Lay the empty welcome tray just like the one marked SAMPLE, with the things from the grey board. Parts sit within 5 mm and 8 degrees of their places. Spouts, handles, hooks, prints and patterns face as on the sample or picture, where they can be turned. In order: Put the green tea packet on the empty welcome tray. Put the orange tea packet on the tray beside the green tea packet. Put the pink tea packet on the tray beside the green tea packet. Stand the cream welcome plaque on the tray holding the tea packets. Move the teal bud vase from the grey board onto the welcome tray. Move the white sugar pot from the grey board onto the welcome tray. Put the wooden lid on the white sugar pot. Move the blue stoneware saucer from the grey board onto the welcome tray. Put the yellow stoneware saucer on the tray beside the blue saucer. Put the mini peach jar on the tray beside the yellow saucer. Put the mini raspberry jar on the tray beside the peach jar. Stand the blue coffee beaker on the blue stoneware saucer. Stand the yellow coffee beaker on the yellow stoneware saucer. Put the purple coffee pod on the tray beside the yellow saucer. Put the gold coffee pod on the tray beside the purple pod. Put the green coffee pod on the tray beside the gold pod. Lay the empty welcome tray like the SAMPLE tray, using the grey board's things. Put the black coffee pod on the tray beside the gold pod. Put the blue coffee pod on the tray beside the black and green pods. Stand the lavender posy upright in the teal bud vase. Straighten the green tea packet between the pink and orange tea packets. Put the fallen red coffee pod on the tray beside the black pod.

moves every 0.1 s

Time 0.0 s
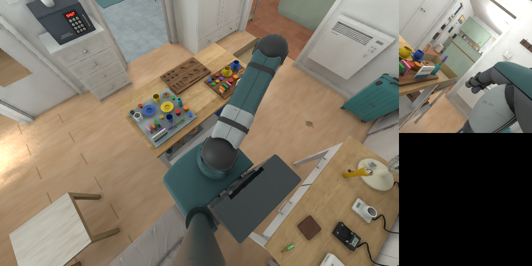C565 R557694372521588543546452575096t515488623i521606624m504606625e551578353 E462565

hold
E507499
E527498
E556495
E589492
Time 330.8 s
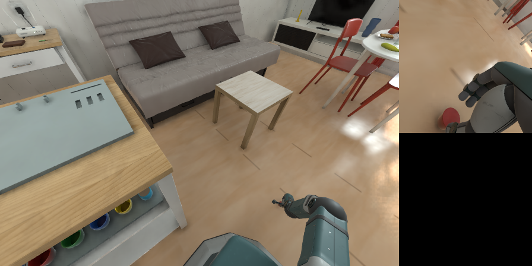C549 R641774329503600503567496574038t515520625i521574625m504573625e603640281 E546549

R500518500
R500515500
R500510500
hold
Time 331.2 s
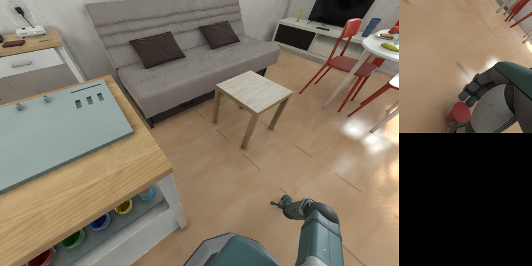C549 R641780328503600503567496574038t515520625i521574625m504573625e602647279 E546549

hold
Rt500505500i500495500m500495500
hold
Rt500505500i500495500m500495500
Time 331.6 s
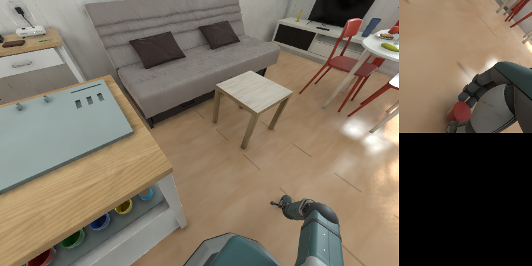C549 R641781328503600503567496574031t515524625i521570625m504570625e602647279 E546549

Rt500505500i500495500m500495500
Rt500504500i500495500m500495500
Rt500505500i500495500m500495500
Rt500501500i500499500m500499500
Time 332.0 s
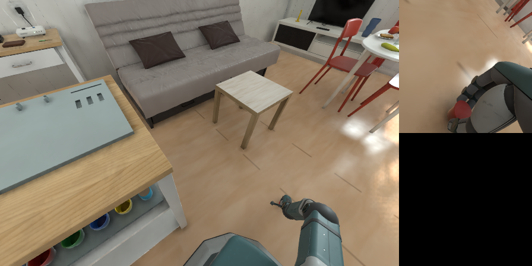C549 R641781328503600503567496574024t516527625i521565626m504565626e602647279 E546549

Rt500505498i500498499
Rm500500499
Rt500506499i500496499m500497499
hold
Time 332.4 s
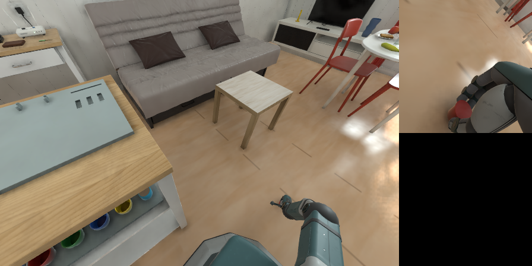C549 R641781328503600503567496574023t515528624i522566625m504566625e602647279 E546549

hold
hold
R500492500
R500482500
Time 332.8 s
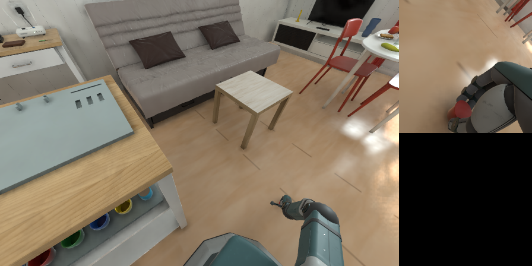C549 R640780328503600503567496574023t515527625i522565625m504565625e602646279 E546549

R500472501
R498468501
R495464504500499500500
R492463507500498500500
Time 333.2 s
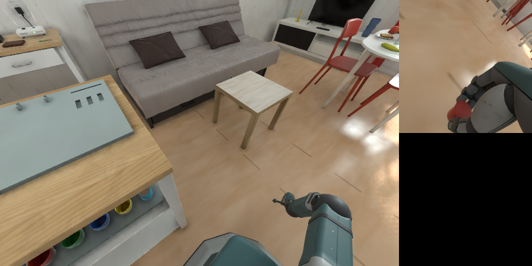C549 R640767329503600503566495575023t515527625i522565625m504565625e604632283 E546549

R487459513499496500500
R481455519499495501500
R476453523500494501500
R474454525500493500500
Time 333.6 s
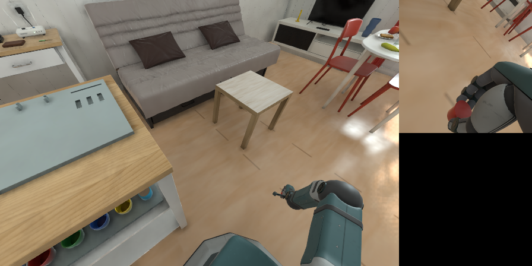C549 R633749336502600503561496579023t515527625i522565625m504565625e600614287 E546549

R473454526500492500500
R472454526500493500500
R472453526500493501500
R472454526499493501500
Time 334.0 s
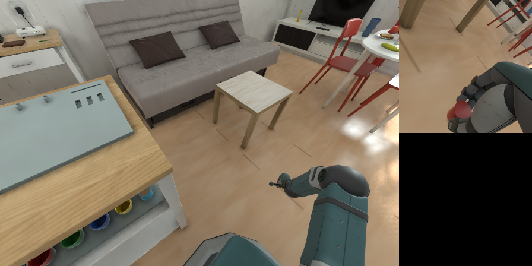C549 R622730346502600504553495585023t515527625i522565625m504565625e592597290 E546549

R472454526500493500500
R472454526500493500500
R472454526500493500500
R472454526500493501500
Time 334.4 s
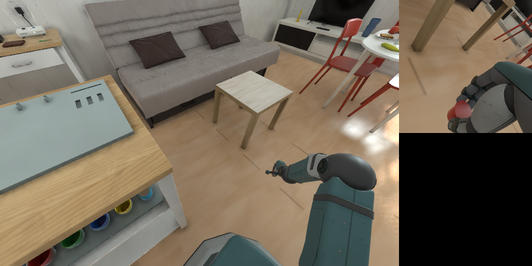C549 R611711356502600504544496590023t515527625i522565625m504565625e583582290 E546549

R472454526500494501500
R473454526500494501500
R472453527500493500500
R472454526500493500500
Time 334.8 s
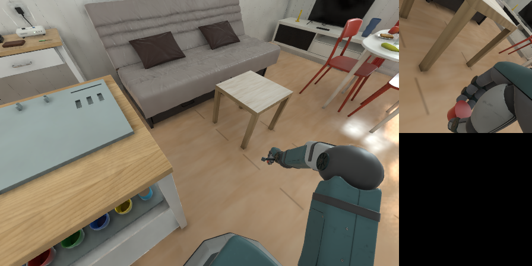C549 R601693367502600504536496593023t515527625i522565625m504565625e574571287 E546549

R472453526500494500500
R473454525500494501500
R472453526500494500500
R472454526500494500500
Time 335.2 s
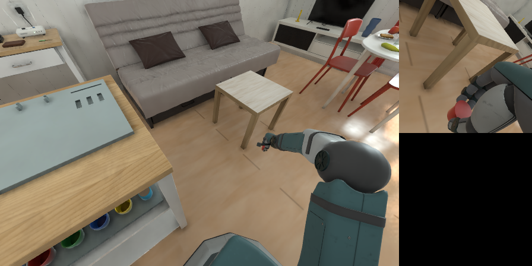C549 R590674377501600504527496596023t515527625i522565625m504565625e566563283 E546549

R474456525500495500500
R475459523500495500500
R480468517
R486478511500498500500
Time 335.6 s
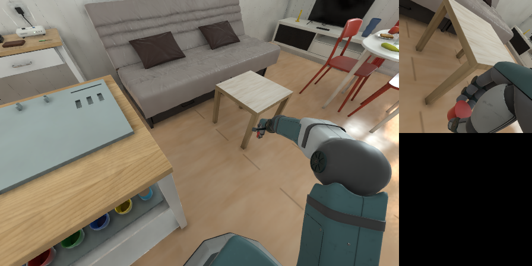C549 R580657386501600504521496598023t515527625i522565625m504565625e562560282 E546549

R493489506
hold
R499501500500500500500
hold
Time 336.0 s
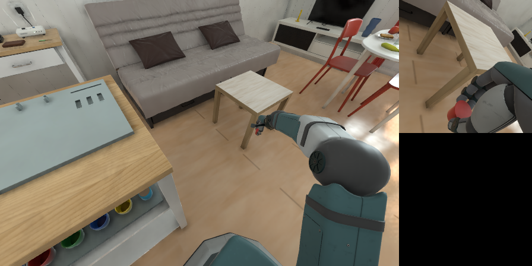C549 R578654388501600504520496598023t515527625i522565625m504565625e561559281 E546549

R500500500
hold
R500499500
R500497500e500497500
R500493500e500493500
R500490500e500489500
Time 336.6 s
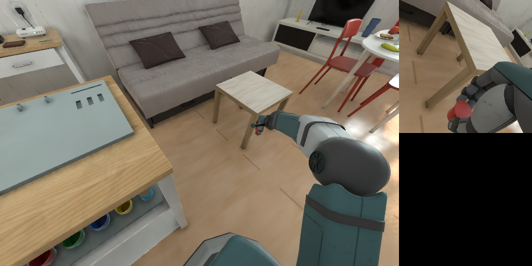C549 R578654388501600504520496598023t515527625i522565625m504565625e561559281 E546549

R500487500e500486500
R500484500e500483500
R500480500e500480500
R500477500e500478500
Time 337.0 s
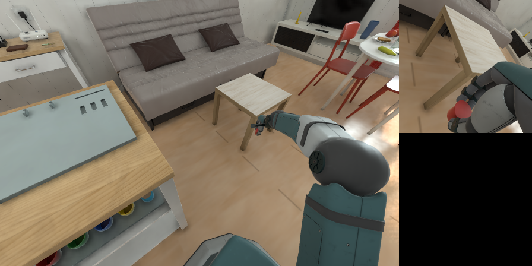C549 R578655388501600504520496598023t515527625i522565625m504565625e561559281 E546549

R500474500e500476499
R500471500e500475498
R500474500t501506499i499497500e500476499
R500476500e500477500
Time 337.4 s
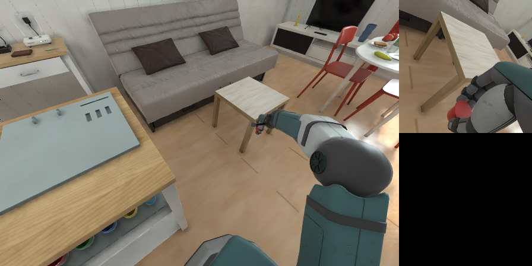C549 R578653388501600504520496598023t515527625i522565625m504565625e561559281 E546549

R500479500e500478500
R500479500e500478500
R500477500e500477500
R500476500e500476499
